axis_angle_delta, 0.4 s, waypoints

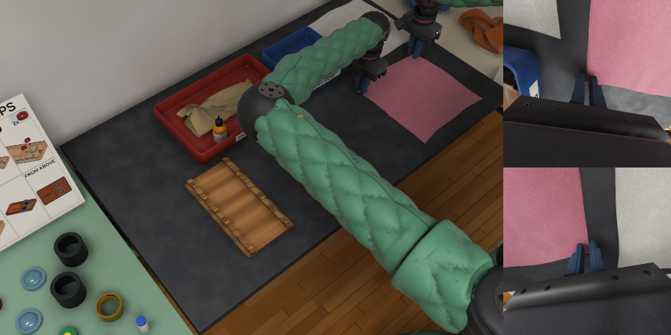R 754 -469 13, -4 0 -100, 100 0 -4, 12. L 747 -234 13, -4 0 -100, -100 0 4, 9. Base. Camera 106 683 1091, 46 -37 -81, -62 -78 0

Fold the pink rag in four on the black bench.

right position: -0.3 -0.1 -0.3; rotation: -0.68 0.74 0.03 0.4; gripper: 0.5
left position: -0.2 0.0 -0.1; gripper: 0.1
base: 0.0 0.0 0.0
